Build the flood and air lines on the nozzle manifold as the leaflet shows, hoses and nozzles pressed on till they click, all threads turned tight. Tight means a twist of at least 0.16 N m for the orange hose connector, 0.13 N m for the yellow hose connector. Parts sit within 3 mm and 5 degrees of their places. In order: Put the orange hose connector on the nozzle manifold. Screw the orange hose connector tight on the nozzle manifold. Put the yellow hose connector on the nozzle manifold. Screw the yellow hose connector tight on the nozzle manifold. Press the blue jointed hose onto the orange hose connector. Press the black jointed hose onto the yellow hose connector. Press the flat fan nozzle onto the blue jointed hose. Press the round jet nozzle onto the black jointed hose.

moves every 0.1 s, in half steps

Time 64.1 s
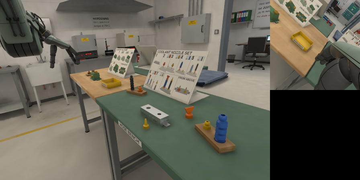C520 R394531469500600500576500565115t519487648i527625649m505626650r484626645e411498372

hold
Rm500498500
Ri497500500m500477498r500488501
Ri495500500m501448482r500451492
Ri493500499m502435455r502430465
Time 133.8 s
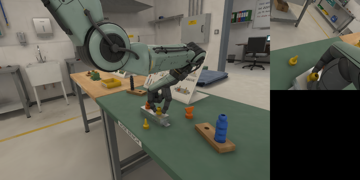C520 R522579393500600499417500556007t519537648i521576650m508552586r487548576e480509332

R503500499501594498500m500500496
R503500499501590498500m500500496r500500497
R500500500501586498500m500500496r500501497
R500500500501582498500
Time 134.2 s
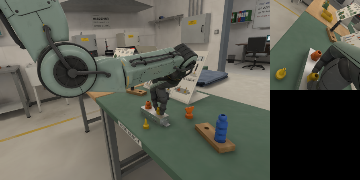C520 R522579393500600499464501593007t519537648i521576650m508552582r487548573e463516319

R503500499501574498500m500500496r500501497
R503500499501566498500
R500500500502562496500m500500497r500501497
R500500500502556496500
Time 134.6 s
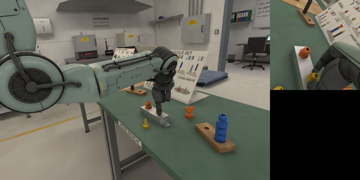C520 R522579393499600500525501597008t520537648i521575650m508553578r487550569e450518311

R503498499501552498500m500501498r500501498
R502498501500550500500
R502500501498548499500
R500500500499548497500
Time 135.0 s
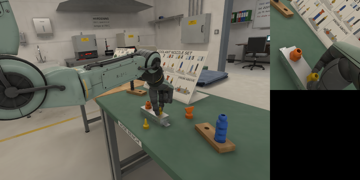C520 R522579393499600500560501580008t520536648i521575650m508554576r487551567e445519307

R500498500501548498500
R501500498500548500500
R503500499500548500500
R500498500500550500500
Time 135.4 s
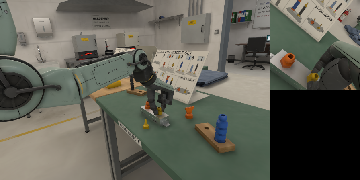C520 R522579393500600500585500553008t520536648i521575650m508554576r487551567e444519306

R500500500500552500500
R503500499498552499500
R501498498498554499500
R500500500499560502500
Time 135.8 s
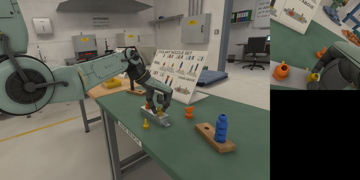C520 R522579393501600500599499515008t519536648i521574650m508554576r487551567e447519311

R502500501499568502500
R502500501497572501500t503519494i502483494r500501500
R500500500497578501500
R500500500499584502500
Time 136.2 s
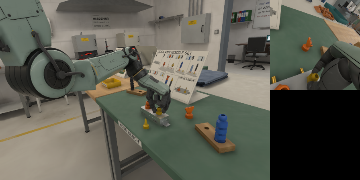C520 R522579393500600500592500460008t519536648i521574650m508554576r487552567e453517324

R502500501499588502500
R502500501499588502500
R502500501499578502500
R502498501499564502500
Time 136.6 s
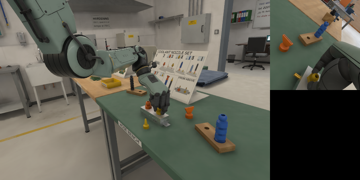C520 R522579393501600501550500413008t518536648i521575650m508554576r487552567e463511341

R501498498498540504500t505519495
hold
R500498500499502502500
hold
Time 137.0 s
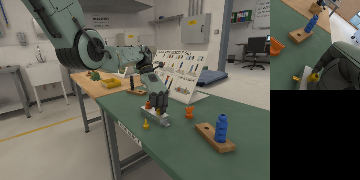C520 R522579393501600499534499406008t519536648i521575650m508554576r487552567e466508346

Rt504517495i502486496
Rt501507498i501494498
Rt499500500i500500499
R503498499500496500500t500499500i500501500
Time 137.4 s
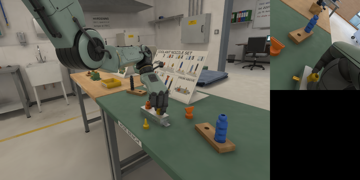C520 R522579393500600499534499406010t519536648i521576650m508554576r487552567e466508346

R503498499500492500500t500499500
R500498500500472500500t501499500
R498500499499444502500t501498500i500502500
R496502498500426500500t500494500i499505500m500500502r500499502
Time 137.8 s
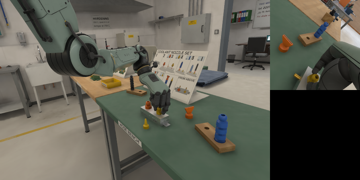C520 R522579393500600499561500421013t519533649i521578650m508554576r487552567e462511341

R498502499502416501500t500494500i499508500m500499506r500498506
R499500497502414501500i499506500m500500507
R499500497501416498500m500499505r500499507
R500502500501418498500m500498505r500499506
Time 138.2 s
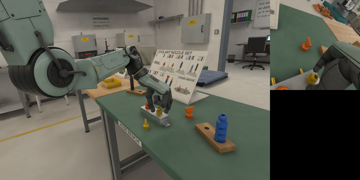C520 R522579393500600499596500473022t519528649i520585650m508553583r487549575e453517323

R500502500503426499500m500498505r500499506
R498500499503434499500
R498500499503438499500m500500503
R500500500503440499500i500499500m500501502
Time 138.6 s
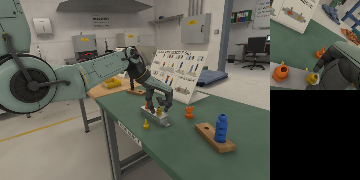C520 R522579393500600499597500524021t519528649i520585650m508551587r487549580e447518311

R500502500502446501500
R498502499502450501500t501500500m500501501
R500500500502452501500m500501501
R499500497500452500500
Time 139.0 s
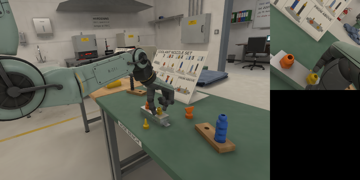C520 R522579393500600499583501555021t519527649i520585650m508552589r487549580e444519307

R498502499502452501500
R500500500502452501500
R503498499500452500500
R501500498500450500500
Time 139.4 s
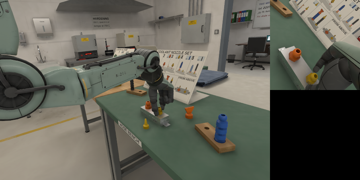C520 R522579393500600499553501585021t520527649i520585650m508552589r487549580e445519308

R500502500502450501500
R502500501502448501500
R500500500499446502500
R500500500499442502500
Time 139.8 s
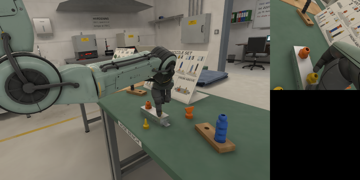C520 R522579393500600500515500599021t520527649i520584650m508552589r487549580e451518312

R500500500499436502500
R502500501499430502500
R503500499499424502500
R501500498499416502500
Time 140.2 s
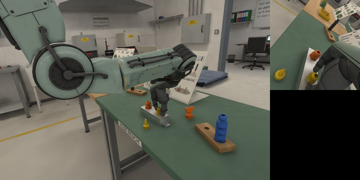C520 R522579393500600500468500595021t520527649i520584650m508552589r487549580e464516319

R500500500497412501500
R500500500497410501500
R500500500497408501500
R500498500497416501500
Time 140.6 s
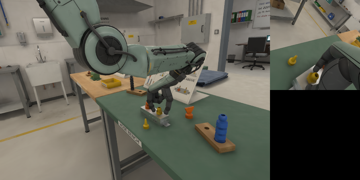C520 R522579393501600501415500552021t520527649i520584650m508552589r487549580e481509332

R500498500497428501500
R500498500497452501500
R500498500497480501500
hold
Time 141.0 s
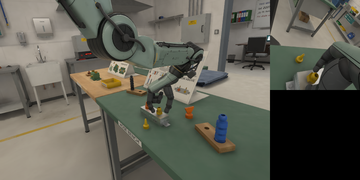C520 R522579393500600500402500518021t520527649i520584650m508552589r487549580e487503340

hold
hold
R497502501498494499500t500504500i501496500
R497502501498490499500t500505500i501495500
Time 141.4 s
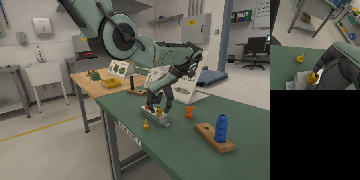C520 R522579393500600500401500516020t520528649i520584650m508552589r487549580e487503341

R498502499500490500500
R498500499500492500500t500504500i500495500
R500500500500494500500t500504500i500495500
R500500500500496500500t500504500i500495500
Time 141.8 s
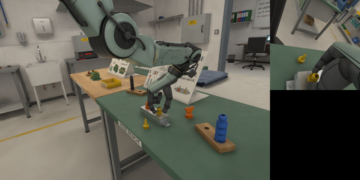C520 R522579393500600500400500509011t520534649i521577650m508552589r487549580e488502342

Rt500504500i501495500
R502500501500504500500t499500500i500498500
R502500501500526500500t500507498i501492498m500500499r500500499
R501500498500550500500t501514496i502485495m500500496r500500496
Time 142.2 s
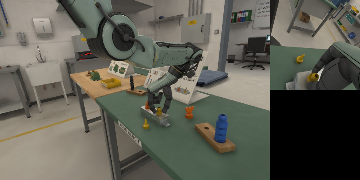C520 R522579393500600499403500523009t519536649i521576651m508552589r487549579e487503341

R501500498501572498500t502518494i503481493
R500500500501588498500m500500496r500500496
R500500500501594498500t502518495i503480494m500500496r500500497
R501500498503594499500t503518495m500500496r500500497
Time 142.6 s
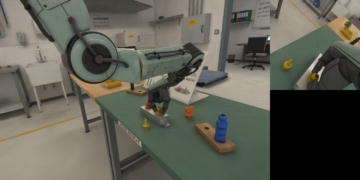C520 R522579393500600499437501578008t519537648i521575650m508552583r487549574e476512328

R501500498503590499500m500500496r500500497
R500500500501588498500m500500496r500501497
R501500498501580498500
R501500498501572498500m500500497r500501497
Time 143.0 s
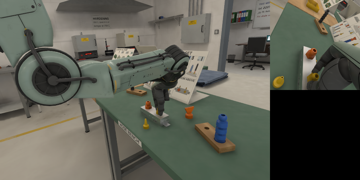C520 R522579393499600499496501600007t520537648i521575650m509552579r487550571e459517316

R501500498501566498500
R501500498501562498500m500501498r500501498
R501500498499556497500
R501500498499552497500i503480493m500501498r500502499
